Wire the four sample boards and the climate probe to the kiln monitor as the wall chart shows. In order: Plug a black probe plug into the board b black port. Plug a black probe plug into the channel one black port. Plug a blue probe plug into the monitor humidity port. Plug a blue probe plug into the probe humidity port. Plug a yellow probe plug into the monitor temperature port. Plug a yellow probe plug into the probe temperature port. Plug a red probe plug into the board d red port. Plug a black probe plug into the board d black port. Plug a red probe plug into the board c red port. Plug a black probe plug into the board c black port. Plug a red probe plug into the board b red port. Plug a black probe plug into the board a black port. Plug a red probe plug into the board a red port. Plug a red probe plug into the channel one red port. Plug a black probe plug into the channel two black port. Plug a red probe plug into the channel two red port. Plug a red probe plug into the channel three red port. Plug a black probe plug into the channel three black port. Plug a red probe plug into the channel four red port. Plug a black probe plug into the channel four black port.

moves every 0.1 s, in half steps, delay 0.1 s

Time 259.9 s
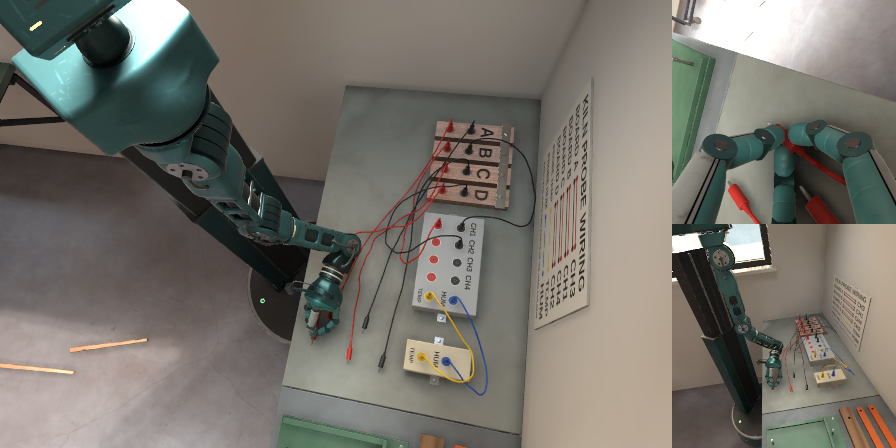C569 R441806290467565431528576558008t500491652i512507651m487507652e423732343

hold
Rt500503500i501501501m499500501
Rt500512493i486492492m514492492
Rt500523484i472484478m529484478
Rt500528477i462478464m538478464
Rt500522483
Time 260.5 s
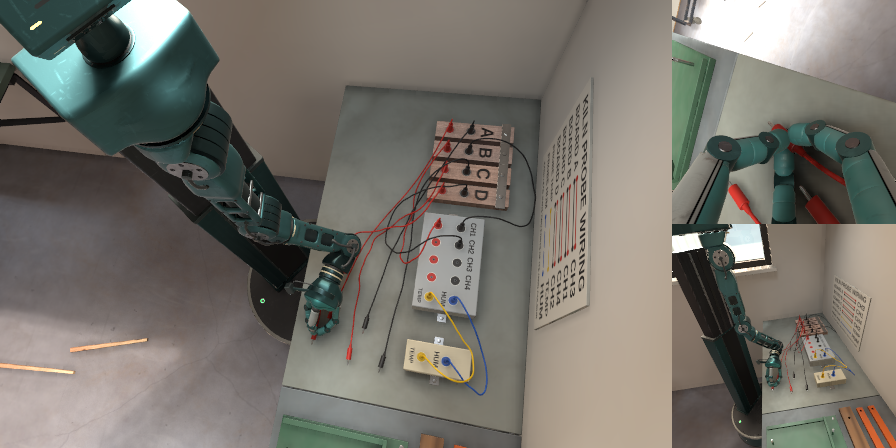C569 R441806290467564431528577558001t500499648i510506651m489507651e423732343

Rt500521483i465480467m536479466
hold
hold
Rt500495503
Rt500492505
hold
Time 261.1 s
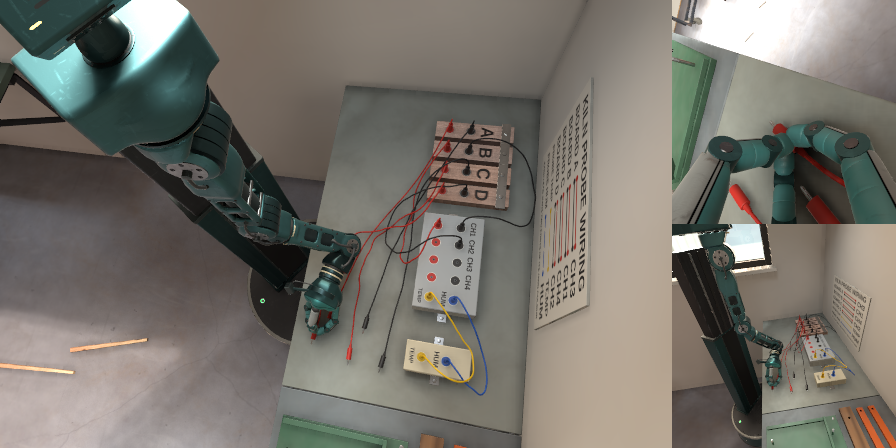C569 R440806290467564431528577558000t500501647i510506651m489506651e422732343

Rt500498501
Rt500502499
Rt500503498
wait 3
R500488500
R502472501501502498500
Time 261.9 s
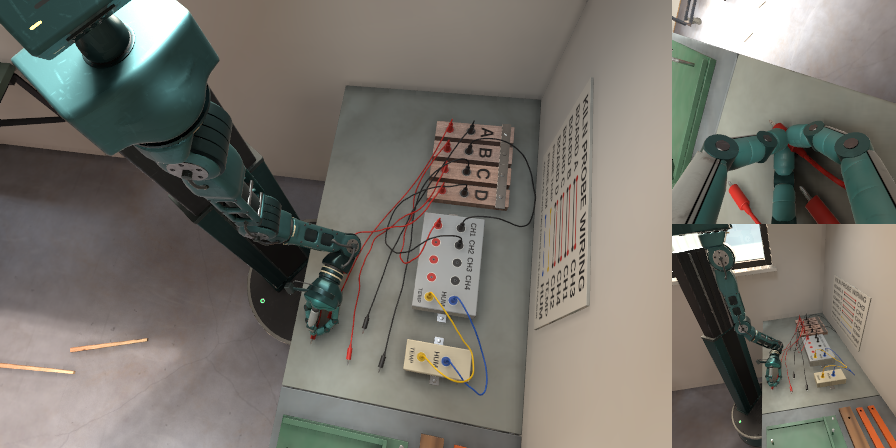C569 R440806290467564431528577558002t500495650i510506651m489506651e422732343

R514462505505508489500
R530460513513514478500
R561458531525514468500
R591460544536510462500
R604464553542506461500
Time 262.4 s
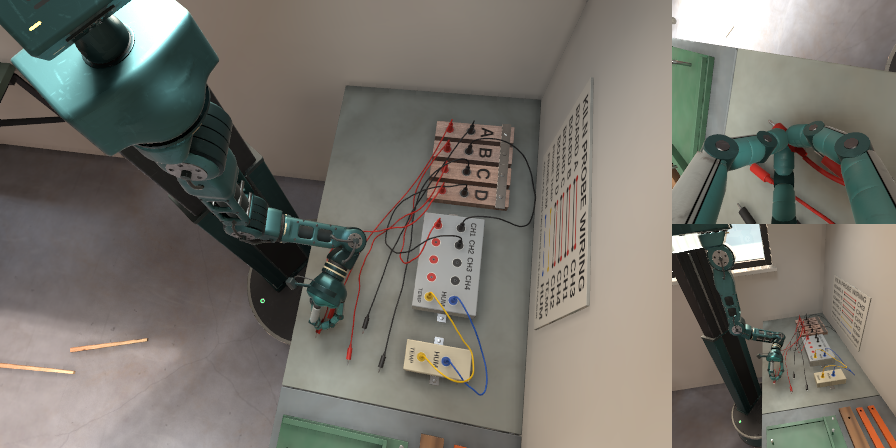C569 R448797294472576441544564563002t500495650i510506651m489506651e415731344

R608468558541502463500
R607470560541500463500
R606470562542500464500
R602468564544500465500
R602468564546500466500
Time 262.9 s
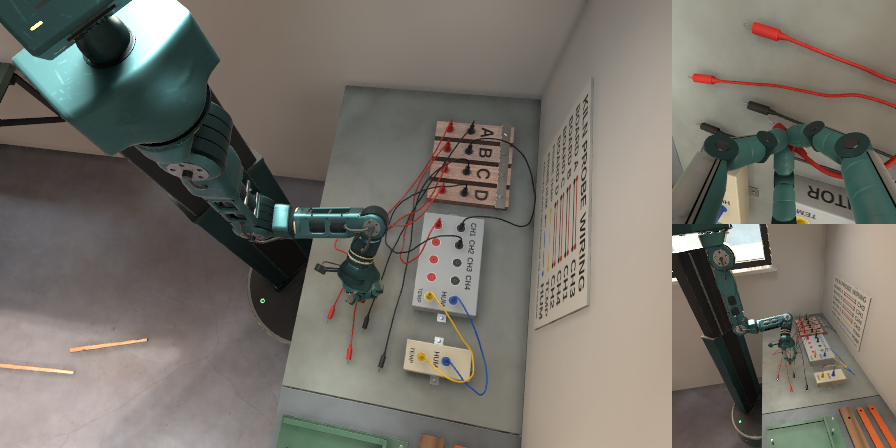C569 R477789311502597476560518578002t500495650i510506651m489506651e421732343

R602468564546500469500
R602472564546498469500
R602478567548498470500
R599488567550500474500
R587506561555506480500
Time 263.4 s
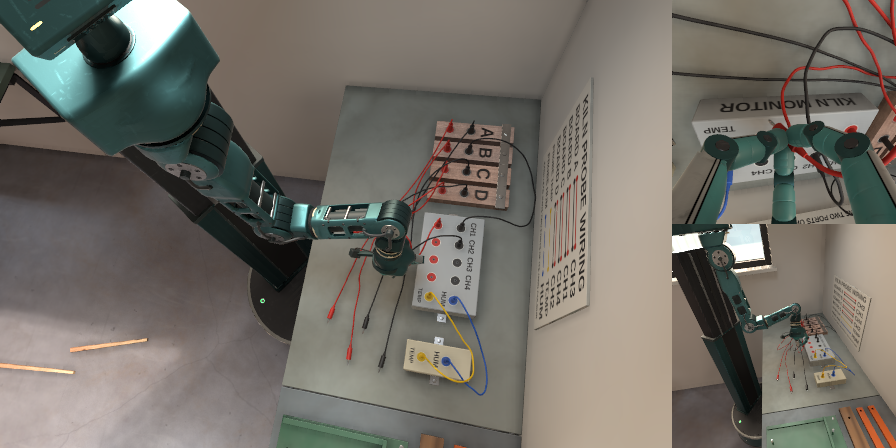C569 R506781331530593519557467575002t500495650i510506651m489506651e433731342

R568522550556512486500
R538528529544514489500
R515526510528512495500
R500516503516508499500
hold
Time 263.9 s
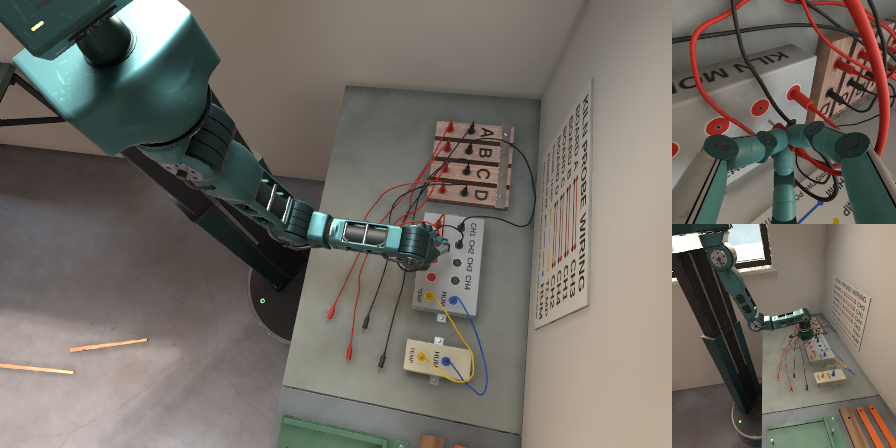C569 R521785343544574551556433549002t500495650i510506651m489506651e441729338

hold
hold
hold
hold
R498508499
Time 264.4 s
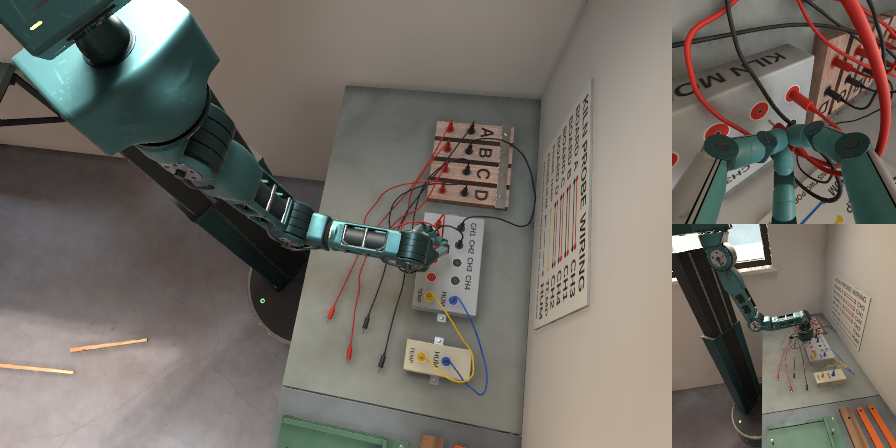C569 R521785343545573552557432546002t500495650i510506651m489506651e441729338

R498516499502500501500
R500516500
R503514500
R500516500
R500516500
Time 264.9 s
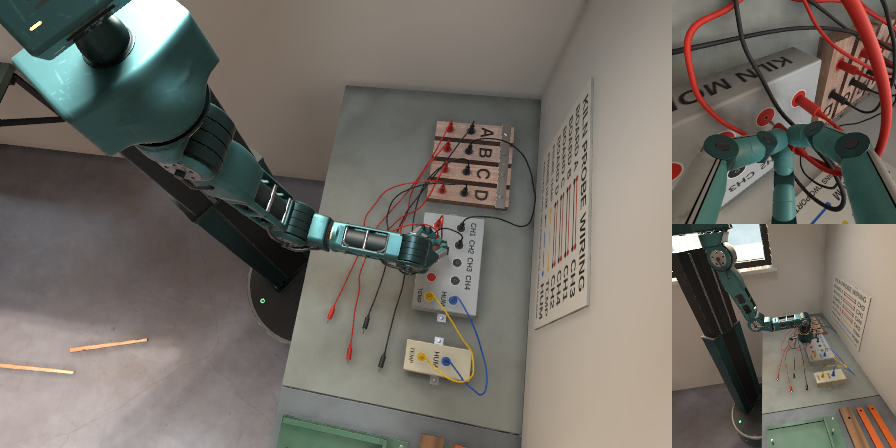C569 R521788343545572552557432546002t500495650i510506651m489506651e442729338

R500510500
hold
hold
hold
hold
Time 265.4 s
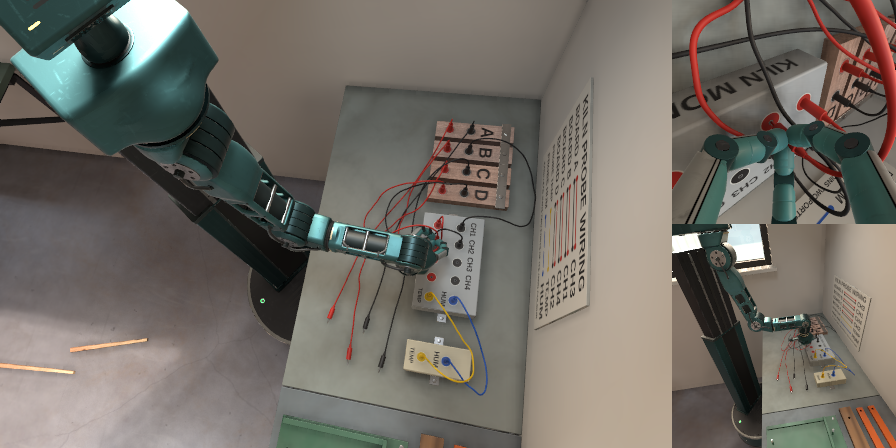C569 R521790343545572552557431546002t500495650i510506651m490506651e442729338

R500512500
R500522500
R498524499
R496522499
R497522500
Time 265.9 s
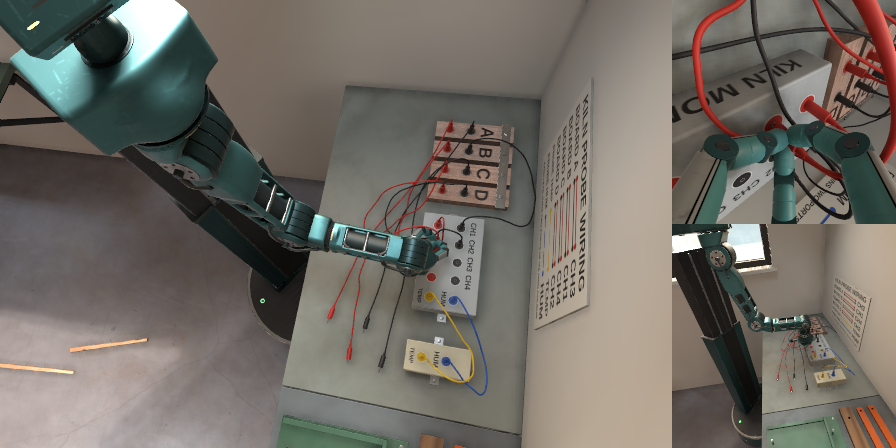C569 R521792343546572553556431545002t500496650i510506651m490506651e442729338

hold
hold
R499506502t500489503i481489488m519489488
R497500500t500485503i509505502m492505502
R500500500i510506502m491505502
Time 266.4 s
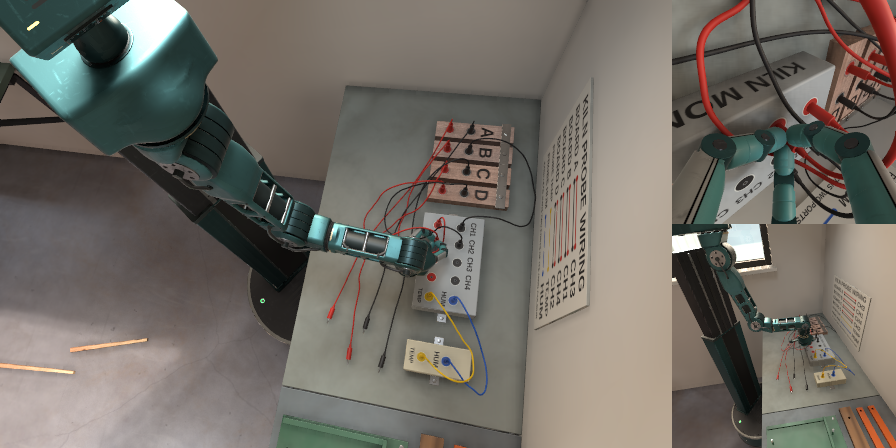C569 R521793343546572552557431545006t500490651i510506651m489506651e442729338

Ri511507503m490506502
Rt500496501
R498498499t500496501i501500500m495503501
R495492497t500495501i497498499m498501500
R491486491
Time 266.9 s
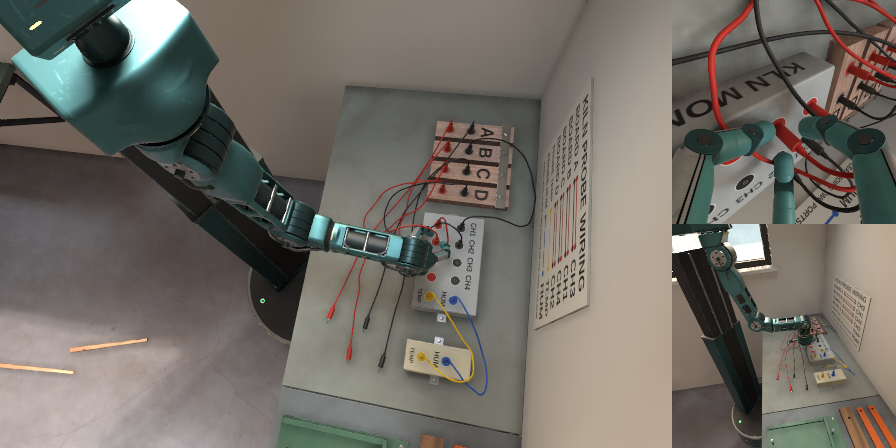C569 R521792342545573552557432546027t500481652i520511653m479512653e442729338

R488474486t500500499m501499499
R482462480t500506498i495497497m507496497
R477450474t500501500i499500500m502499500
R475446470497498500500t500501500i497498499m503498499
R473462476482492505500t500505498i491495497m508495497
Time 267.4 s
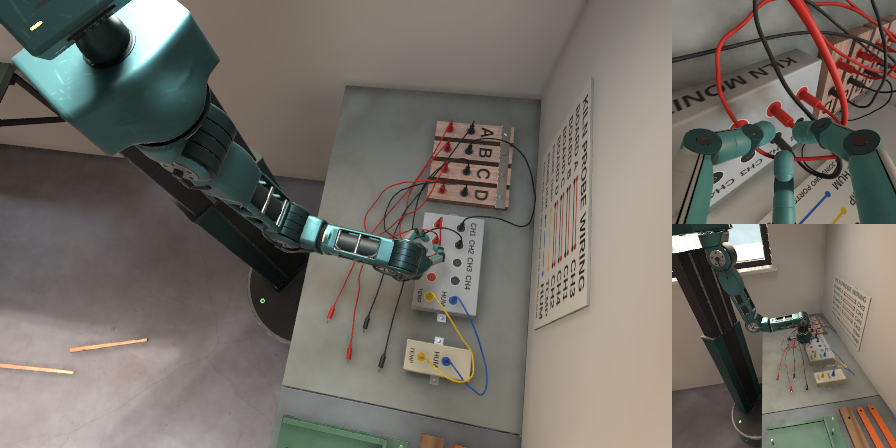C569 R516782337545573552557432546021t500482652i515509651m482510652e439730338

R468486483467486509500t500500501i500500501m501500500
R448506480456482518500t500497501i504503502m498501502
R423518473451484524500
R404524467449484528500
R393528464448484529500
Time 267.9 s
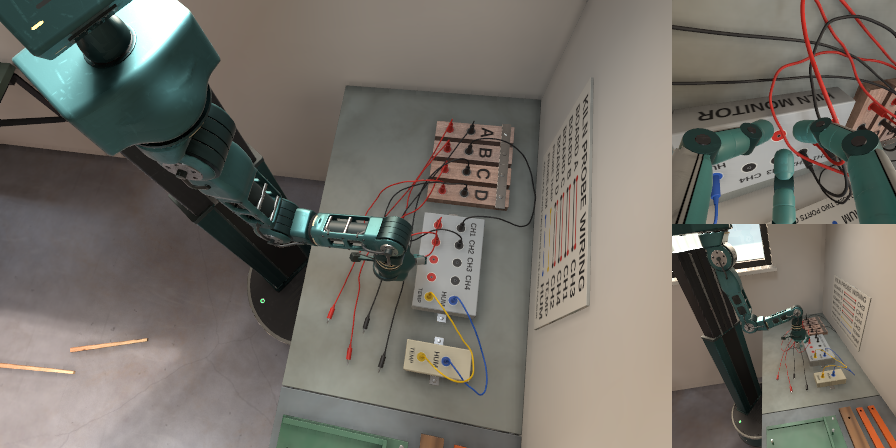C569 R501782330527592527557462573022t500480652i516509652m483510653e433731341

R387530462448484529500
R387532460449482530500
R388532458451480532500
R391530458451478532500
R399530456452474530500
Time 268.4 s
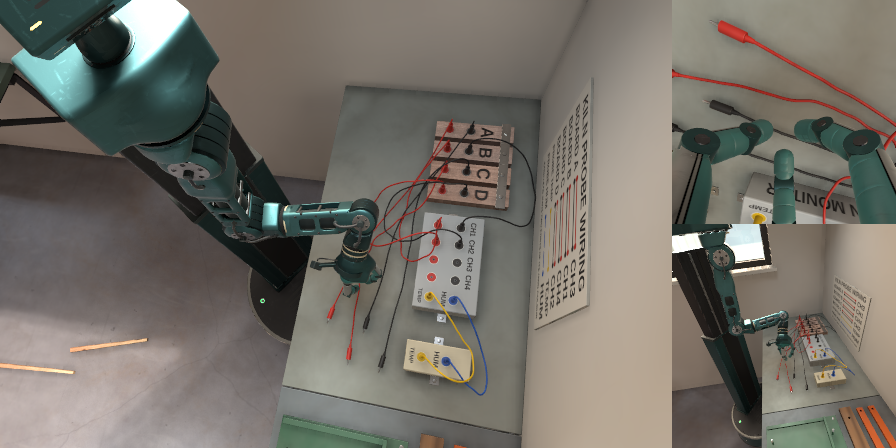C569 R470790317499598483546516588023t500480652i517510653m483510653e414731343

R415532458456472528500
R444528468468476521500
R473520479479480512500
R492512490489488505500
R500504497496496502500
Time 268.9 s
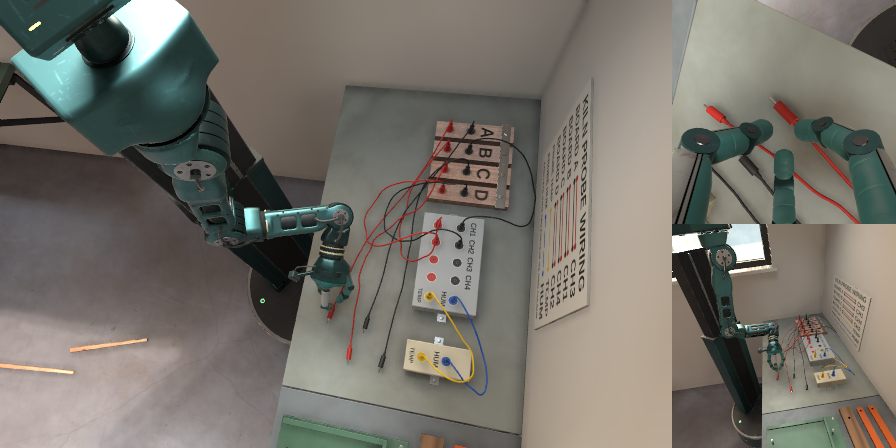C569 R453797308489587452520549585023t500480652i517510653m483510653e403730340

hold
hold
R496510495488502504500
R496520488474502506500
R497532483468502507500
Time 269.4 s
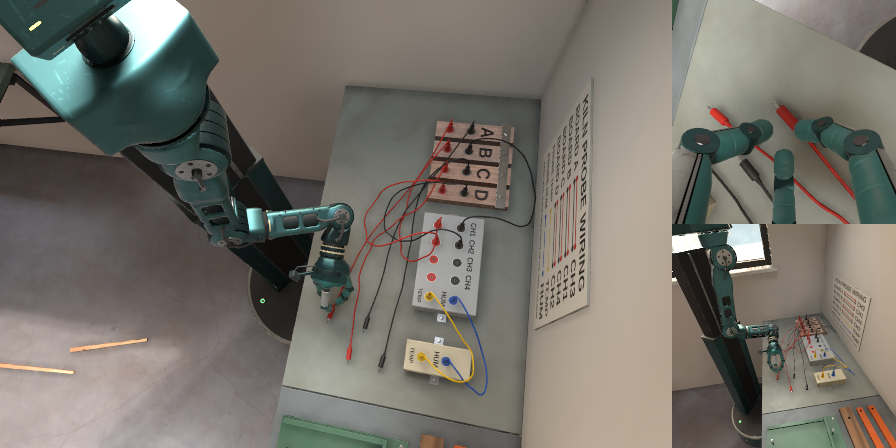C569 R453798306487583446519556581023t500480652i517510653m483510653e405730340

R499538484471502507500
R497536490482500505500
R498528496
R498518499
R498506499
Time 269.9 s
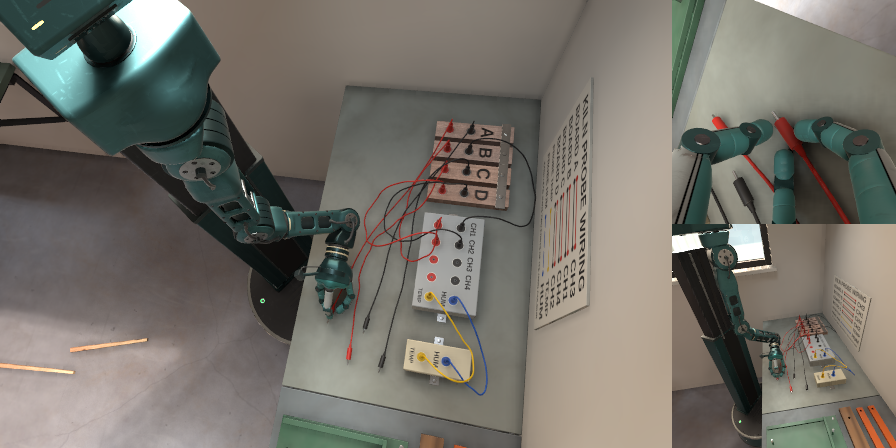C569 R452806303484571432517570569022t500480652i516509652m484509652e418732342

hold
Ri502501501
Rt500508500i490494499m509495500
Rt500512501i483490491m517490491
Rt500510500i485491491m514492491
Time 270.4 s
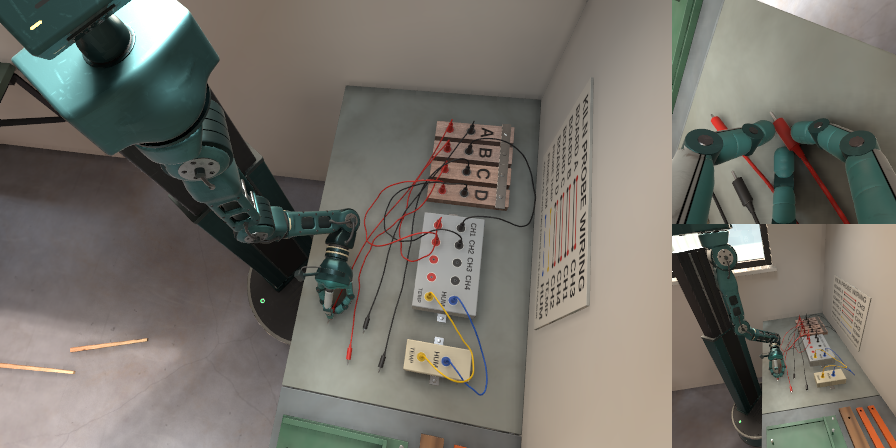C569 R452806303484572432517570570013t500484652i512507652m487507652e418732342

Ri488494492m512495493
Rt500503499i488494493m511495494
Rt500504498i489494493m511495494
Rt500505498m511495494
Rt500505498m511496495
Rt500505498m511496495
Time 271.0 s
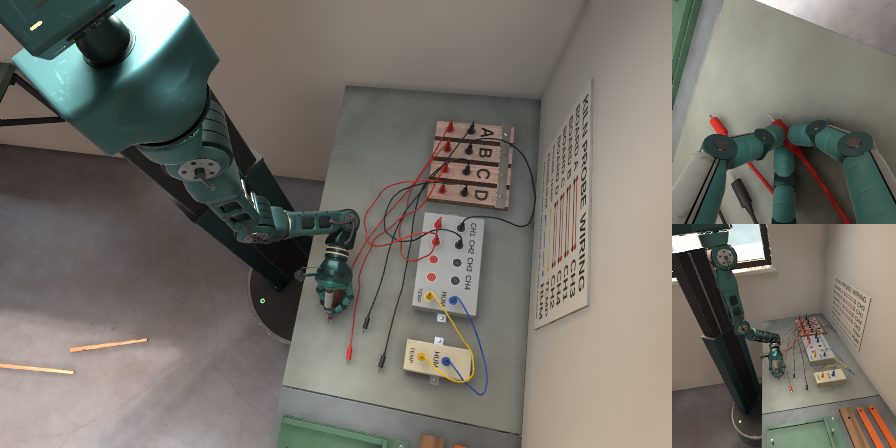C569 R452807303484572432517569570007t500492653i511507651m488507651e418732342

hold
hold
Rt500512494i489493494m513492493
Rt500523484i475485481m527484479
Rt500531476i465480467m537479465
Rt500526479i465480467m536480466
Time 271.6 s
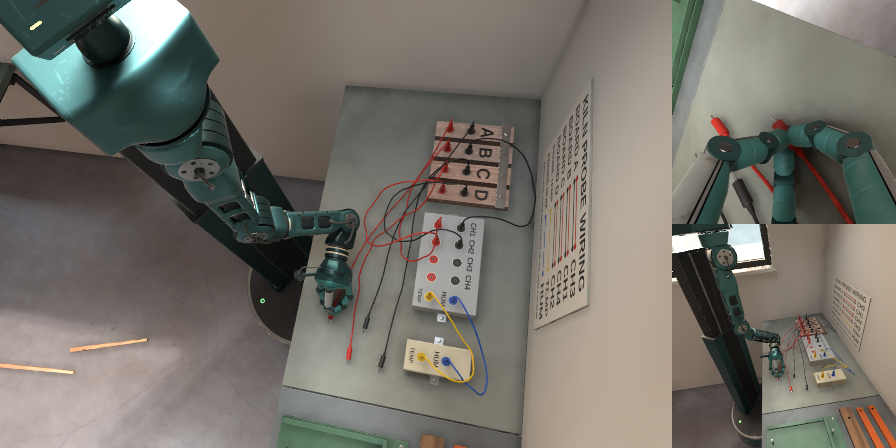C569 R452806303484572432517570570001t500498649i511506650m490506650e418732342

Ri465480468m535480468
Rt500524481
hold
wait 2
Rt500494503
Rt500491505m535480467
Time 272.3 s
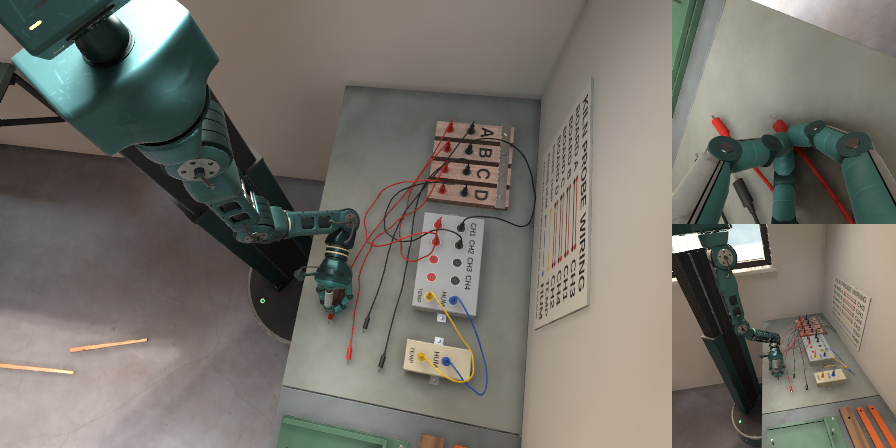C569 R452806303484572432517570569000t500500648i510506651m490506651e418732342

Rt500491505
Rt500499501
Rt500505497
Rt500505497
hold
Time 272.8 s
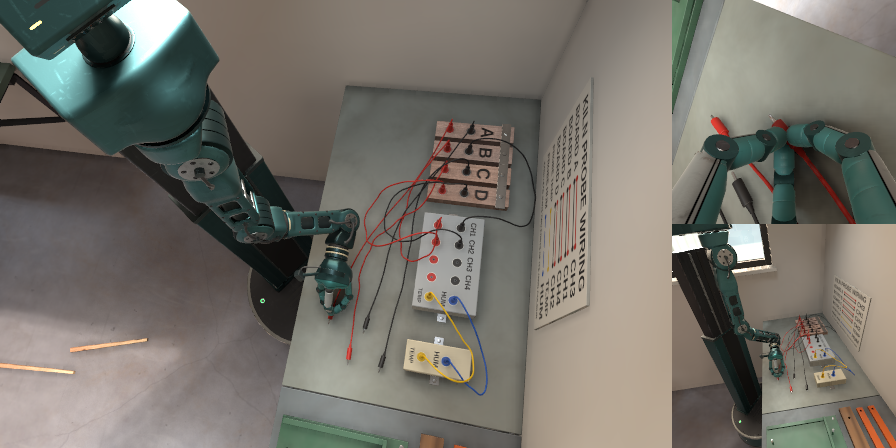C569 R452806303484572432517570570002t500494651i510506651m490506650e418732342

hold
hold
R501488498
R501472498501502498500
R509462501509510491500
R521460508517518483500
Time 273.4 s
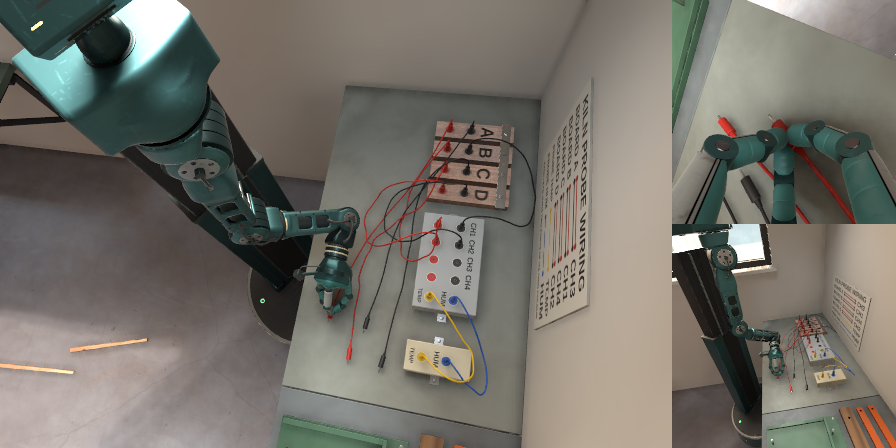C569 R452802303484573434519568570002t500495651i510506651m490506650e416731341

R546458518526522474500
R569456527533522467500
R583458531537520465500
R589464533540516464500
R592466533542512464500
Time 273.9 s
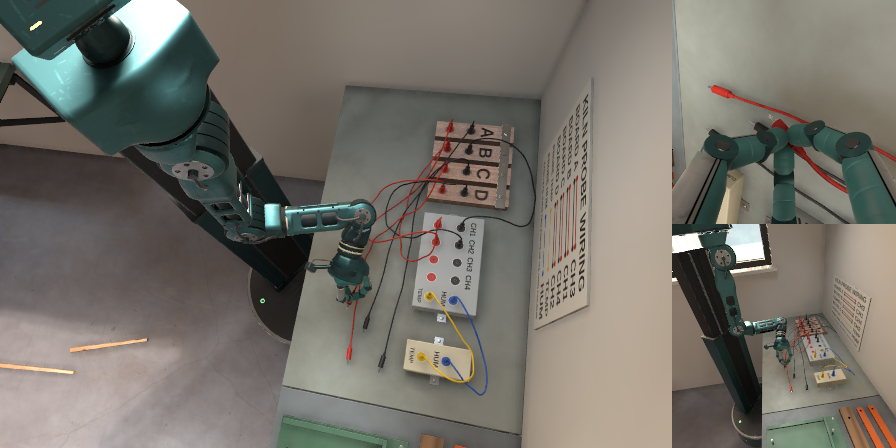C569 R469792310496592461548536580003t500495651i510506651m490506651e414731342

R591468534544510465500
R591468534544508465500
R592470533544506465500
R590472531546506466500
R587478532546504466500
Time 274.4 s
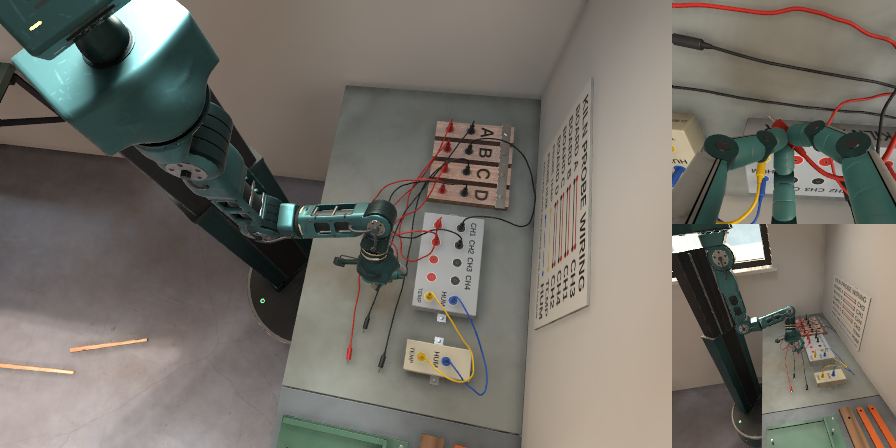C569 R495783321526597500559484580003t500495650i510506651m490506651e424732343

R586484531547504464500
R578494528547504467500
R563510525548508470500
R548524519547512474500
R525528510539512483500
